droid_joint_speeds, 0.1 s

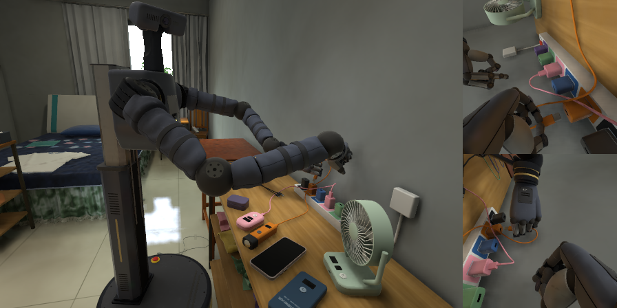R joints 54 28 -36 69 88 -53 -87, 726 -138 184, 64 21 -74, 2 96 29, 0, tips 21 44 80, 17 47 124, 6 43 75, -10 40 66, -21 34 61. L joints 79 19 -107 83 -3 -45 30, 703 10 119, 85 29 -44, -34 94 -4, 0, tips 17 -37 107, 19 -52 108, 6 -44 67, -10 -41 59, -21 -41 54. Torso joints 678. Base. Camera 377 -883 442, -4 96 -28, 100 5 3

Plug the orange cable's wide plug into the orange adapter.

[0.00, 0.00, 0.00, 0.00, 0.01, 0.00, -0.01, 1.00, 0.000, 0.000, 0.000, 0.000, 0.000, 0.000, 0.000, 0.000, 0.000, 0.000, 0.000, 0.000, 0.000, 0.000, 0.000, -0.03, -0.09, 0.04, -0.03, 0.10, -0.31, -0.01, 1.00, 0.000, 0.000, 0.000, 0.000, 0.000, 0.000, 0.000, 0.000, 0.000, 0.000, 0.000, 0.000, 0.000, 0.000, 0.000, 0.000, 0.000, 0.000, 0.00]
